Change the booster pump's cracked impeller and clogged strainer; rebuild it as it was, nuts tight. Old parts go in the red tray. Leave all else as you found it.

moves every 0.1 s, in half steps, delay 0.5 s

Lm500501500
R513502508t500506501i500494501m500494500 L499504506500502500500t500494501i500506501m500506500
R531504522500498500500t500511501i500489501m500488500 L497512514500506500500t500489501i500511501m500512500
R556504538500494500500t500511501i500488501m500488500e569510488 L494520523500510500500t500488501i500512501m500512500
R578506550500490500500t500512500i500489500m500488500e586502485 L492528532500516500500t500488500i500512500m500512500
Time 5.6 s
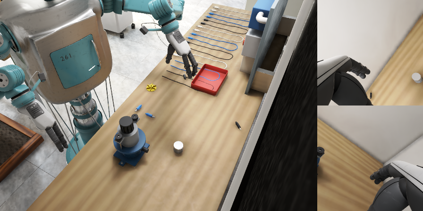C548 R406666367500600500570500429096t515488623i521606624m504606625e326652370 L510652433500600500430500571096t515512623i521394624m504394625e508635515

R589508556500488500500t500502500i500499500m500499500e597494487 L492534539500522500500t500488500i500511500m500512500
R593510561500488500500t500506500i500497500m500498500e605500496 L489538545500528500500t500493500i500504500m500507500
R594510563500486500500t500503500m500497500e601494501 L488540548500532500500t500495500i500502500m500502500
R594510563500486500500t500505500i500496500m500495500e597490506 L487544549501534502500t500498500i500502500m500502500
R593508561499486498500t500503500i500496500m500495500e595494517 L487542549501536502500t500497500i500504500m500504500
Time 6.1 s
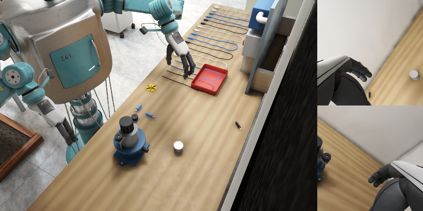C548 R415667372500600500572500431079t515499624i521593626m504594625e334654369 L509655436500600500434500575078t515500625i521407626m504406625e508637519

R593508561501486497500i500499500m500499500e594502527 L487544549500536500500t500501500i500499500m500501500
R592508560502486499500t500508500i500496500m500498500e590502532 L488542551498534501500t500494500i500503500m500502500
R590510561500488500500t500501500i500499500m500499500e586500537 L487542549499532503500t500498500i500502500
R580508553499492498500t500506500i500495500m500496500e573496536 L489538545500528500500t500496500m500502500
R562506540499494498500t500497500i500501500m500499500 L490536540500524500500t500501500m500501500
